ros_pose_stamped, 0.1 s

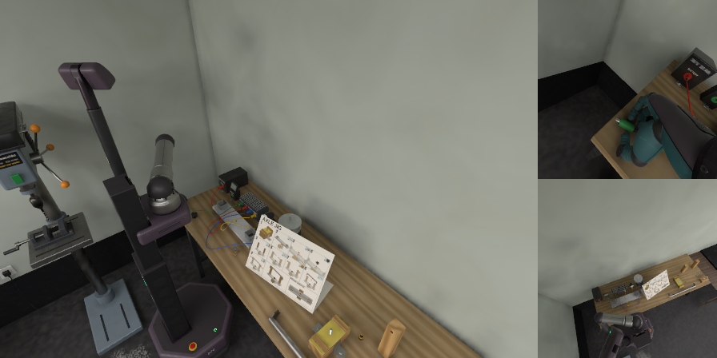R 235 431 -5, -6 16 -98, 94 33 0, 13, tips 17 27 106, 17 67 108, 6 44 74, -10 40 66, -21 40 59. Base. Camera -173 -1129 1229, 50 65 -57, 78 -62 -3
pose: {position: {x: 0.2349, y: 0.4313, z: -0.0048}, orientation: {x: -0.576, y: -0.813, z: -0.052, w: 0.070}}
gripper: {position: 0.0134}
thumb: {thumb_x: 0.0170, thumb_y: 0.0270, thumb_z: 0.1058}
index: {index_x: 0.0175, index_y: 0.0669, index_z: 0.1075}
middle: {middle_x: 0.0064, middle_y: 0.0439, middle_z: 0.0739}
ring: {ring_x: -0.0097, ring_y: 0.0400, ring_z: 0.0659}
little: {little_x: -0.0212, little_y: 0.0396, little_z: 0.0592}
base: {forward: 0.0000, left: 0.0000, turn_left: 0.000}

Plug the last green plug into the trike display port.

pose: {position: {x: 0.2351, y: 0.4314, z: -0.0039}, orientation: {x: -0.576, y: -0.813, z: -0.051, w: 0.070}}
gripper: {position: 0.0069}
thumb: {thumb_x: 0.0170, thumb_y: 0.0310, thumb_z: 0.1068}
index: {index_x: 0.0175, index_y: 0.0620, index_z: 0.1076}
middle: {middle_x: 0.0064, middle_y: 0.0434, middle_z: 0.0731}
ring: {ring_x: -0.0098, ring_y: 0.0407, ring_z: 0.0651}
little: {little_x: -0.0218, little_y: 0.0397, little_z: 0.0591}
base: {forward: 0.0001, left: 0.0001, turn_left: 0.000}
